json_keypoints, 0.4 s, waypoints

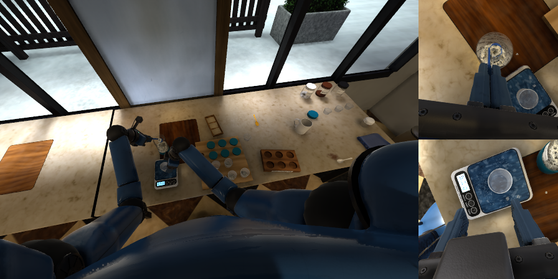R 461 138 159, 8 41 -91, 98 -18 0, 66. L 614 236 207, 40 -29 -87, -70 -71 -9, 6. Base. Head -10 57. Camera 98 -13 923, 53 -10 -84, -18 -98 0
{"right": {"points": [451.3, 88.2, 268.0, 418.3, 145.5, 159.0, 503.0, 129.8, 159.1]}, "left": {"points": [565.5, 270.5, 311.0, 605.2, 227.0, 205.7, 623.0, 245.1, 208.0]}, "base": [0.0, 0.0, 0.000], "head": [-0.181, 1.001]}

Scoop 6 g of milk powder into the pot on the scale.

{"right": {"points": [451.7, 89.0, 268.5, 418.3, 146.1, 159.6, 503.0, 130.6, 159.5]}, "left": {"points": [567.6, 269.5, 314.3, 608.4, 228.9, 208.5, 622.3, 243.1, 210.4]}, "base": [0.0, 0.1, 0.000], "head": [-0.181, 1.000]}
